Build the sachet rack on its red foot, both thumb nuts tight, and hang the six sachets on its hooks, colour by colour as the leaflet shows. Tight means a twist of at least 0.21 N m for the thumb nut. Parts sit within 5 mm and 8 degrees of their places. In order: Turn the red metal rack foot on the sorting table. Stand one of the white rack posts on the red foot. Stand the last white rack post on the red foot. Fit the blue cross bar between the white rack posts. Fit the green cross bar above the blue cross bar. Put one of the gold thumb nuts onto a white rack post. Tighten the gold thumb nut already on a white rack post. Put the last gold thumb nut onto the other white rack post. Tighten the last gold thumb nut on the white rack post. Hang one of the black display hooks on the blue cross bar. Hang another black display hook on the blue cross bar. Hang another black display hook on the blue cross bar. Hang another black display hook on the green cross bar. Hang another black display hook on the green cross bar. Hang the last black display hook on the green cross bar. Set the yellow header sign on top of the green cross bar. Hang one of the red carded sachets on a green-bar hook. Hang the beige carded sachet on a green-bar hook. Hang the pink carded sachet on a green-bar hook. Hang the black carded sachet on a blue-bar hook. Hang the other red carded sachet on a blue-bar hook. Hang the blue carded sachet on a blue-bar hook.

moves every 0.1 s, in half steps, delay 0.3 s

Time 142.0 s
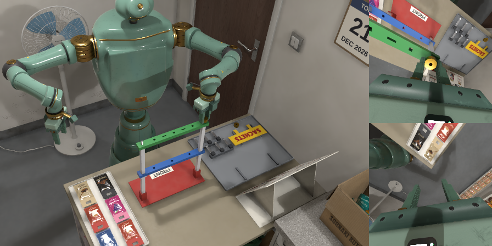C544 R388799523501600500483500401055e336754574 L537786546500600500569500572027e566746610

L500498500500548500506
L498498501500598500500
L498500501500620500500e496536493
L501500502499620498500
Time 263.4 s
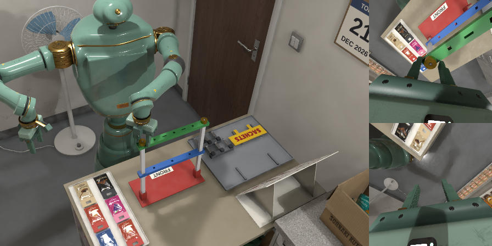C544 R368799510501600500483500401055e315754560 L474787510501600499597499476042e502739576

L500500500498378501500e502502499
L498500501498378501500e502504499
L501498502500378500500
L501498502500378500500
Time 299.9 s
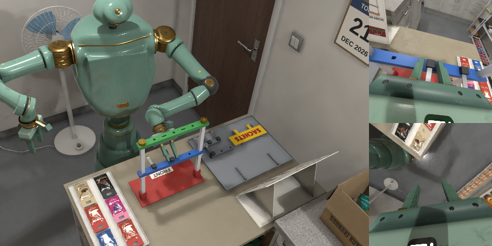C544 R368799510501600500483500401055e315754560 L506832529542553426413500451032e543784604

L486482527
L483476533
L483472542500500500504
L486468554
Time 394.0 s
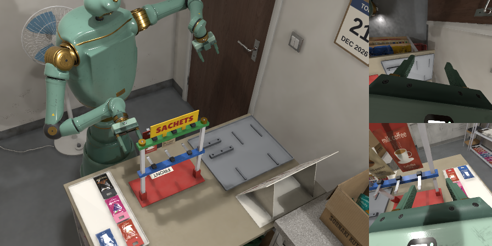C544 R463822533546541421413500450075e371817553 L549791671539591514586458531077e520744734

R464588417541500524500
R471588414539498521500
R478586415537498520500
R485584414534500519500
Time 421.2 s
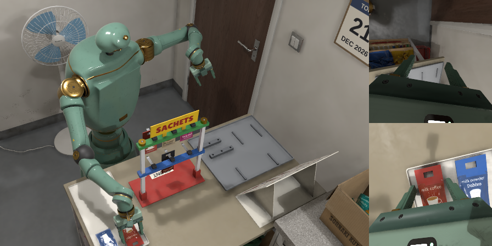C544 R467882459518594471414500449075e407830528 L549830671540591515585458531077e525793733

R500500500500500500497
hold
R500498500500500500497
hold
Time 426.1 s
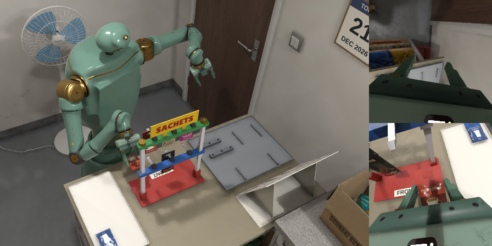C544 R466853539535571439414499449066e395862555 L549831671539591515585458531077e525793733

R581494556441498466500
R575500552441498466500
R569502551441500466500
R565502551442500468500
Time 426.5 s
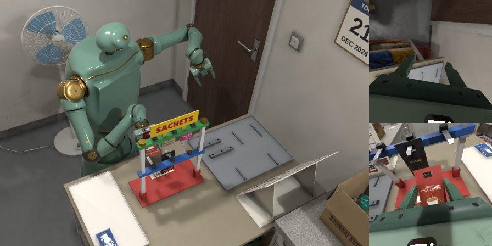C544 R487848553544540420413499451066e411857554 L549830671540591515585458531077e525793733

R562504545446498471500
R555504517457498476500
R547502488472498485500
R534502470488500493500
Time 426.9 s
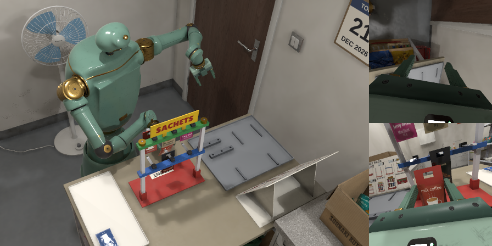C544 R501848564548491412412499452066e425852559 L549831671540591515585458531077e525793733

R523502464 L498498501
R510504475
R504502489501498502500e503490487
hold
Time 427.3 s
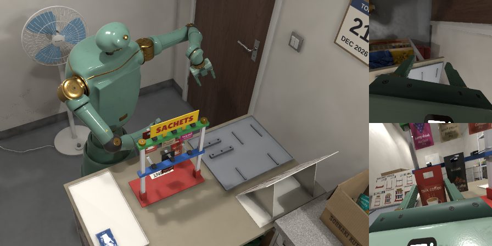C544 R511847565545466418412500452066e433848564 L549831671540591515585458531077e525793733

R499500498
R499498498
R500484496
R502468490
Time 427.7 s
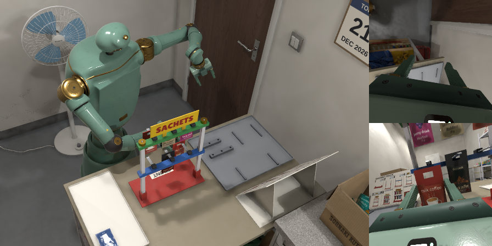C544 R513848561546466418413500451066e434846562 L549830671539591515585458531077e525793734

R505458487
R507456483
R509468478
R514484473
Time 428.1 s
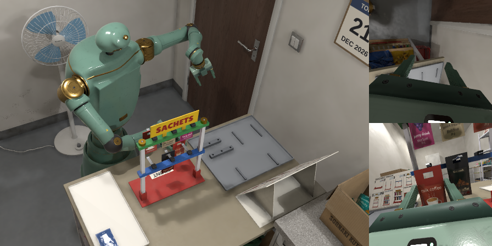C544 R513845560546466418413500452066e434845560 L549830671540591515585458531077e525793734

R515494471
R515498472
R514500473
R512500474
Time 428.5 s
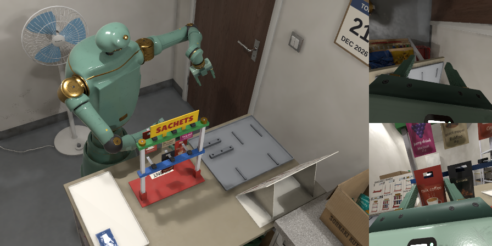C544 R516839556546466418412500452066e435841557 L549830671540591515585458531077e525793734

R510504480
R506508486
R504506494
hold
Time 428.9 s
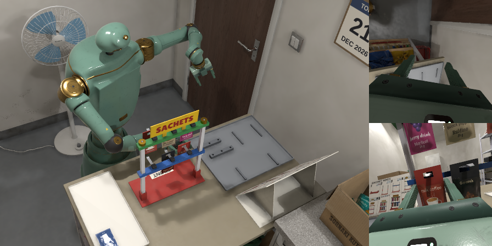C544 R519838550545466418412500452066e436838555 L549830671540591515585458531077e525793734

hold
hold
hold
hold
R498500501
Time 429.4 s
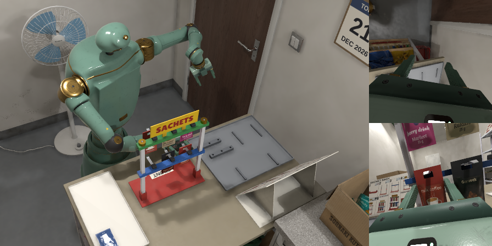C544 R520840548546466418412500452066e436837555 L549830671539591515585458531077e525793733

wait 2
R498498501500500500509
hold
R496500502
R492500511
R486500525e498506505
R477498540
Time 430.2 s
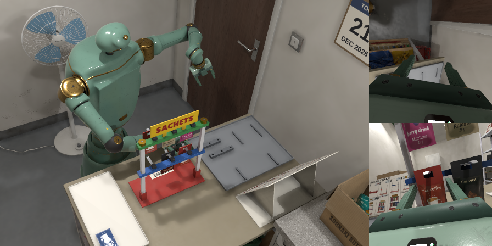C544 R520840548546466418413500452075e436838555 L549830671539591515585458531077e525793733

R467500547501500502500
R442506540510500506500
R415512526520500510500
R394518512529502515500
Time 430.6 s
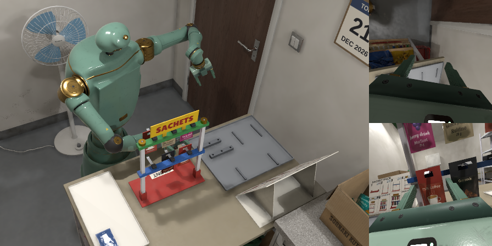C544 R517840553546466418413500451075e435839556 L549830671540591515585458531077e525793734

R384522499534502519500
R383524479537500520500
R387526460537500522500
R395528440537502522500
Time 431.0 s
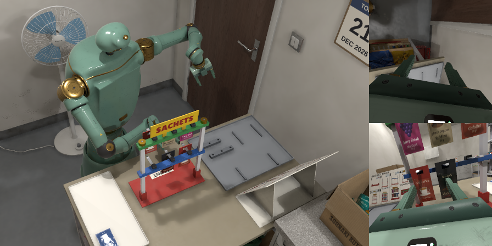C544 R501843559548482414413499451075e424848553 L549830671539591515585458531077e525793734

R406526426537502520500
R416526414537500520500
R424524408535500521500
R431524405532500520500
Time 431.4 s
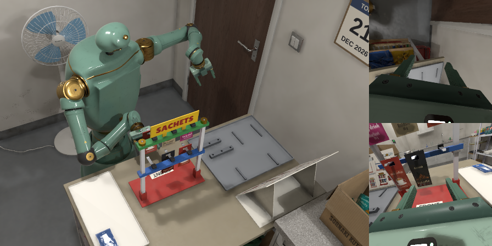C544 R478849552549513414413499450075e401854547 L549830671539591515585458531077e525793734

R436524402532500520500e399402434
R440522400531500518500
R444522396531500518500
R451522395531500518500
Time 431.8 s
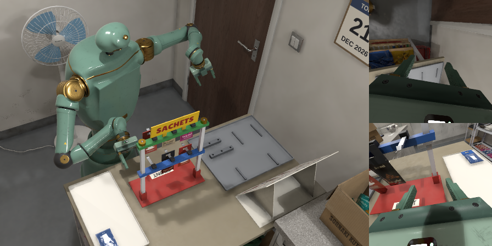C544 R462855532545542421414499450075e378844534 L549830671539591515585458531077e525793734

R459518393531500518500
R466516390528500517500
R472516389528500515500
R479516385527500514500
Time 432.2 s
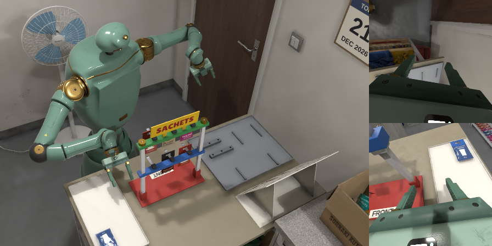C544 R450860510538564433414499450075e360822525 L549830671540591515585458531077e525793734

R486512385524500513500
R492512384522498514500
R496512384522498514500
R498514383520500513500
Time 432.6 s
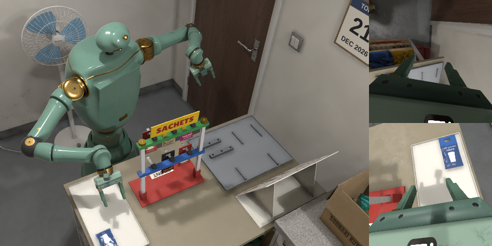C544 R445863486530580448414500450075e356814524 L549830671540591515585458531077e525793734

R500516391520500513500
R502528412514500511500
R504538440510500506500
R503544465504500505500
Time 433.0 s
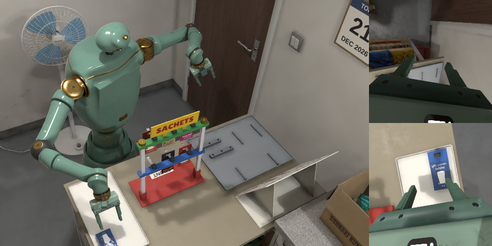C544 R444866461523590463414501449075e369816520 L549830671540591515585458531077e525793734

R503538487
R504524498
R501510502
R501502502
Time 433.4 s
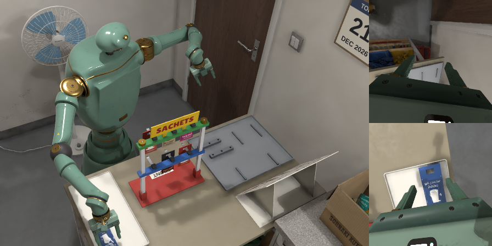C544 R444872447519594472414502449075e387817519 L549830671540591515585458531077e525793734

hold
R500502500
R499508498498502501500
R500516496
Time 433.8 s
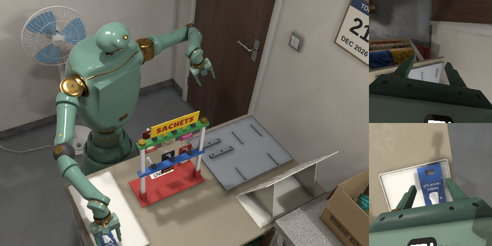C544 R444875447518594471414500449075e389818520 L549830671540591515585458531077e525793734

R500520496500502500500
R500520496
R500518496
R502516499
